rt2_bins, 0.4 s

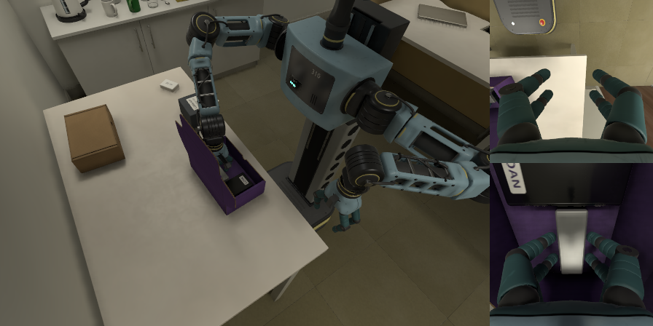R 449 -21 820, 0 0 -100, 100 6 0, 42, tips 19 -29 131, 19 29 131, -19 29 131, -19 -29 131. L 295 360 965, -1 -1 -100, 4 100 -1, 59, tips 18 38 131, 19 -38 131, -19 -38 131, -19 38 131. Base. Camera 680 494 1618, -34 -49 -80, -85 53 3

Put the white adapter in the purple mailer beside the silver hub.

0 128 128 180 128 128 128 156 128 127 128 128 128 128 128 128 128 128 128 128 128 128 128 128 128 128 119 128 128 128 128 128 128 128 128 128 128 128 128 128 128 128
